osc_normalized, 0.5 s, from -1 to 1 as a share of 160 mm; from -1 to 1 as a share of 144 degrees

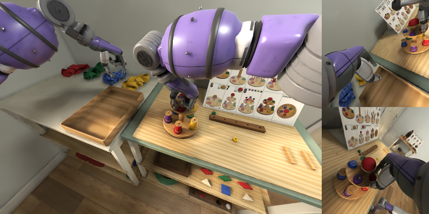R 493 51 159, -1 1 -100, 26 -97 -2, 19, tips 16 23 125, 15 71 125, 6 42 68, -10 41 62. L 535 344 231, 0 -1 -100, -86 51 0, 18, tips 15 -24 124, 15 -70 125, 6 -43 74, -10 -40 66. Base. Head 20 43. Camera 190 28 436, 69 24 -68, 33 -94 0

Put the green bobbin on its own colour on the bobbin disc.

[-0.002, -0.053, 0.179, 0.000, 0.000, 0.000, 0.60, 0.000, 0.000, 0.000, 0.002, -0.018, 0.000, 0.000, 0.004, 0.028, 0.000, -0.004, 0.007, 0.000, 0.000, 0.000, 0.000, 0.000, 0.000, 0.64, 0.000, 0.000, 0.000, 0.000, 0.000, 0.000, 0.000, 0.000, 0.000, 0.000, 0.000, 0.000, 0.000, 0.000, 0.000, 0.000, 0.000]
